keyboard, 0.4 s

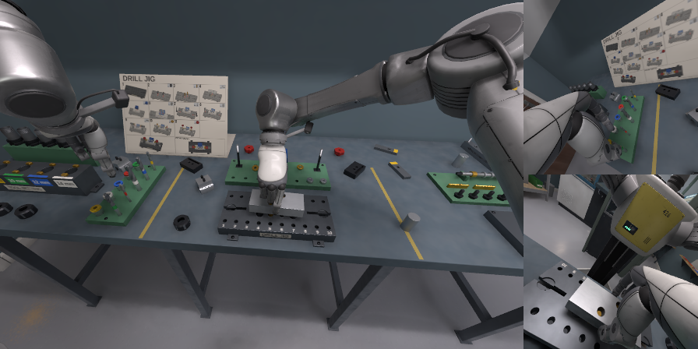R 39 393 358, 2 100 1, -12 1 -99, 32, tips 13 18 134, 16 84 135, 7 49 68, -11 47 60. L -341 273 352, 0 100 0, 64 0 -77, 15, tips 15 -28 134, 16 -73 135, 7 -47 80, -11 -43 71. Base. Head 5 40. Camera 465, 0 65 76, 100 0 0

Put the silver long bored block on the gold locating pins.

R> f5 x15 thumb -1 0 0 L> x1
